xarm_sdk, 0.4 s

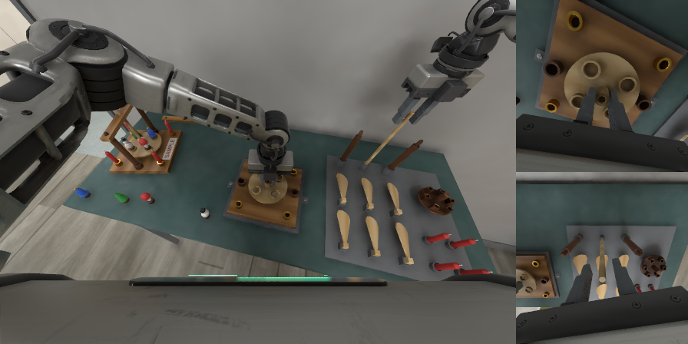R 467 -381 1038, 0 0 -100, 0 -100 0, 34. L 374 -31 876, 0 0 -100, -5 -100 0, 21. Base. Head 0 57. Camera 110 0 1333, 55 0 -84, 0 -100 0
right.set_servo_cartesian([466.9, -381.1, 1038.4, 179.9, 0.1, 0.1])
right.set_gripper_position(259)
left.set_servo_cartesian([374.3, -31.1, 875.9, -179.8, 0.1, -3.0])
left.set_gripper_position(159)
base.move(0.0, 0.0, 0.0)
head.move(0.1, 56.9)

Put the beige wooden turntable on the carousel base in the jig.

right.set_servo_cartesian([466.8, -381.1, 1035.1, 179.8, 0.0, 0.1])
left.set_servo_cartesian([374.4, -31.0, 875.0, -179.8, 0.0, -3.0])
left.set_gripper_position(0)
base.move(-0.2, 0.0, 0.0)
